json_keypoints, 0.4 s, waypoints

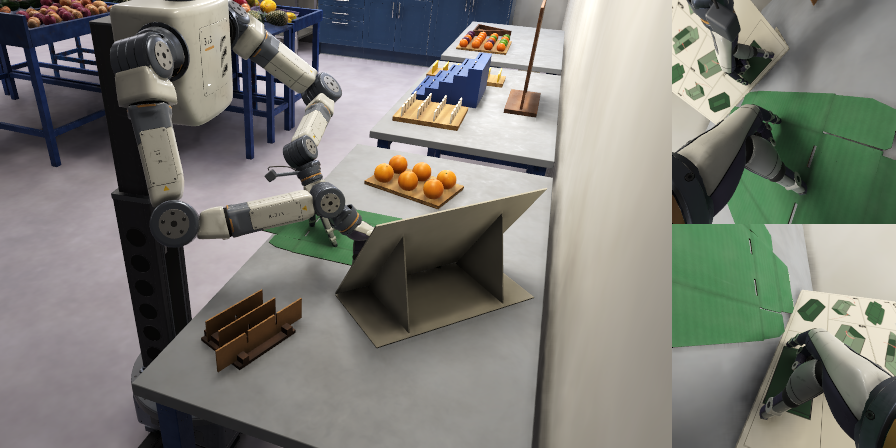R 585 -200 882, 26 -31 -91, 78 62 1, 73, tips 17 -13 123, 16 106 124, 6 44 75, -10 40 66, -22 39 60. L 411 -24 863, 10 10 -99, -71 71 0, 71, tips 15 12 123, 15 -105 124, 6 -44 74, -10 -40 66, -22 -39 60. Base. Camera 700 -1263 1624, -17 85 -50, 97 22 4
{"right": {"points": [553.9, -162.7, 991.4, 548.6, -229.2, 881.4, 621.2, -171.4, 882.0], "thumb": [16.7, -12.9, 122.9], "index": [16.1, 105.9, 123.6], "middle": [6.4, 43.9, 74.5], "ring": [-9.9, 40.2, 66.4], "little": [-21.7, 39.5, 59.5]}, "left": {"points": [399.0, -35.7, 981.4, 379.0, 8.3, 862.5, 443.4, -56.3, 862.8], "thumb": [15.3, 11.7, 123.2], "index": [15.0, -105.2, 123.8], "middle": [6.4, -43.9, 74.5], "ring": [-10.0, -39.7, 66.4], "little": [-21.6, -38.7, 59.6]}, "base": [0.0, 0.0, 0.000]}

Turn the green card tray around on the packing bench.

{"right": {"points": [563.0, -174.2, 988.9, 561.1, -241.6, 879.5, 629.8, -180.6, 879.3], "thumb": [14.9, -12.0, 123.1], "index": [15.4, 105.1, 123.9], "middle": [6.4, 43.9, 74.4], "ring": [-9.7, 40.5, 66.8], "little": [-21.3, 38.7, 60.2]}, "left": {"points": [398.6, -31.6, 965.2, 383.6, 7.1, 846.3, 437.6, -46.7, 846.4], "thumb": [20.0, -1.6, 126.1], "index": [17.3, -96.1, 127.2], "middle": [6.4, -43.9, 74.4], "ring": [-10.5, -39.5, 66.8], "little": [-20.5, -38.4, 59.9]}}
